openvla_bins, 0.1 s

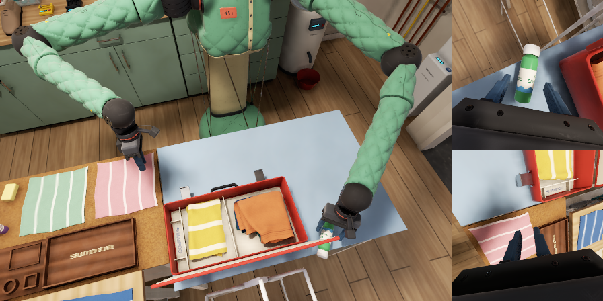R -289 47 889, 11 74 66, 21 63 -75, 24. L 370 292 921, -11 73 67, -92 -33 22, 68. Base. Camera 1836, -3 -49 -87

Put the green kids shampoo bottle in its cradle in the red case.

128 128 128 128 128 128 56 127 133 133 129 128 128 145 128 128 128
